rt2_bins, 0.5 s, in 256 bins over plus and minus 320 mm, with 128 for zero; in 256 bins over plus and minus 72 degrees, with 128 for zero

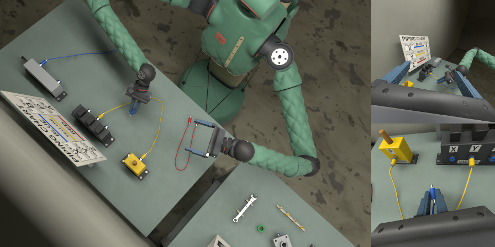R 705 -143 89, 66 18 -73, 25 -97 -1, 14. L 695 171 380, 36 -93 -7, -93 -36 -3, 110. Camera 1049 239 1634, -28 -9 -95, -63 77 11

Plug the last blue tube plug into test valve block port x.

0 156 112 118 128 127 101 255 128 128 128 128 128 128 0
